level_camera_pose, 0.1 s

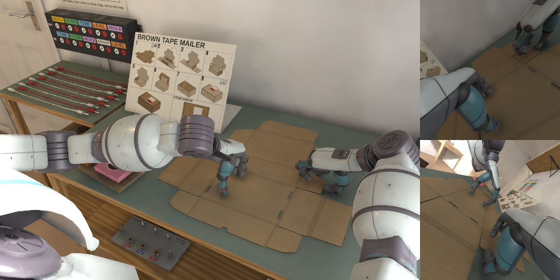R 253 699 723, -14 95 30, -82 -28 50, 20, tips 24 29 135, 26 84 135, 8 54 93. L 20 687 739, 1 100 0, -52 1 -86, 65, tips 20 -14 153, 29 -100 155, 6 -100 155. Base. Camera 710, -4 59 81, 100 6 0
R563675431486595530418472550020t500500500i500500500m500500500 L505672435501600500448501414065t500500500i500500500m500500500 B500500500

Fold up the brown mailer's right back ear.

R562673432480592533420465548005t502506497i500499501 L505674435500600500448500414067t502500500i500499499m500498501
